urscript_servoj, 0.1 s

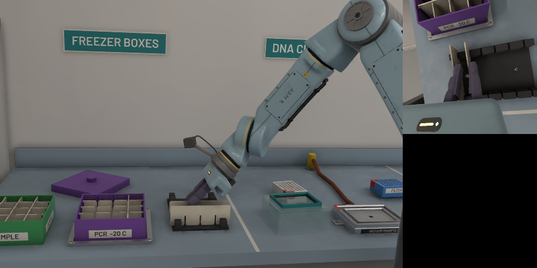R joints -6 40 31 113 58 23 52, 471 357 59, 0 68 -73, 100 0 1, 14. Torso joints 524. Camera -440 487 419, 96 -15 -23, -15 -99 4
servoj([-0.1120, 0.7010, 0.5350, 1.9763, 1.0153, 0.4071, 0.9018])
rq_move(205)
set_torso([0.524])

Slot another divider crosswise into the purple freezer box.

servoj([-0.1002, 0.7210, 0.5534, 1.9840, 1.0462, 0.3780, 0.8749])
